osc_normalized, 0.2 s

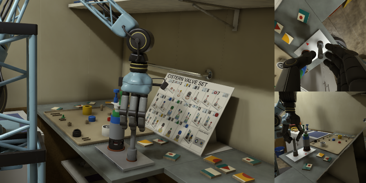R 58 -485 151, 0 1 -100, -83 56 1, 29, tips 0 -26 175, 30 24 178, 0 26 178, -30 23 178. Base. Camera -818 -86 447, 89 -41 -19, -40 -91 6

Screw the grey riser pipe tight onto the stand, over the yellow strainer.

[-0.001, 0.006, -0.004, 0.006, -0.001, 0.633, 0.64, 0.000, 0.000, 0.000, 0.000, 0.000, 0.000, 0.000, -0.007, -0.001, 0.000, 0.000, 0.000, 0.000, 0.000, 0.000]
